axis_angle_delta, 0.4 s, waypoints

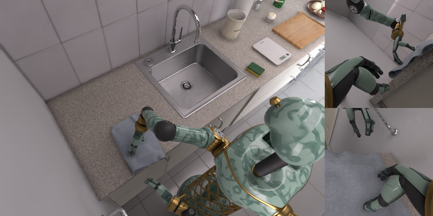R 299 -404 924, 1 0 -100, 94 35 1, 70, tips 12 -2 104, 18 80 105, 3 82 105. L 352 -225 938, 26 -76 -59, -20 56 -81, 26, tips 12 -20 105, 18 -58 105, 3 -58 105. Camera 453 -81 1867, -35 -39 -85, -80 60 5

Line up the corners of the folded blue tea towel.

right position: -1.2 1.8 -0.2; rotation: 0.47 0.87 0.16 0.5; gripper: 7.0; thumb: 0.2 0.0 0.1; index: 0.0 0.0 0.0; middle: 0.1 -0.1 0.1
left position: 0.0 0.0 0.0; rotation: -0.44 -0.67 -0.59 0.5; gripper: 2.6; thumb: 0.0 0.0 0.0; index: 0.0 0.0 0.0; middle: 0.0 -0.1 0.0
